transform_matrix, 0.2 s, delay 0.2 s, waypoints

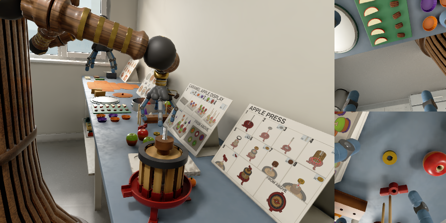R 567 201 94, 0 0 -100, -100 -1 0, 122, tips 0 -77 179, 146 0 157, 0 64 179, -145 0 158. L 216 602 286, 0 0 -100, 71 -71 0, 195, tips 0 110 179, 110 0 179, 0 -110 179, -110 0 179. Base. Camera 451 -978 479, 13 95 -28, 99 -11 9
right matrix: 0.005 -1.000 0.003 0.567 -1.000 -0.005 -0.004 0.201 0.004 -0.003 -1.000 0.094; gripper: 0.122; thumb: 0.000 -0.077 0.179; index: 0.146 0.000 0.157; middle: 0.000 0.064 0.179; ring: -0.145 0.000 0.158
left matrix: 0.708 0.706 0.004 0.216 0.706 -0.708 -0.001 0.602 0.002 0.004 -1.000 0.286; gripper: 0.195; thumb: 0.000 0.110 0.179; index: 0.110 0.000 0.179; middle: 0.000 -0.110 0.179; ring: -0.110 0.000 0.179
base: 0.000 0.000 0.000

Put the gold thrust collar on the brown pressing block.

right matrix: 0.024 -1.000 0.006 0.567 -1.000 -0.024 -0.001 0.201 0.001 -0.006 -1.000 0.082; gripper: 0.089; thumb: 0.000 -0.060 0.179; index: 0.146 0.000 0.158; middle: 0.000 0.046 0.178; ring: -0.146 0.000 0.157
left matrix: 0.718 0.696 0.005 0.217 0.696 -0.718 -0.001 0.601 0.003 0.004 -1.000 0.286
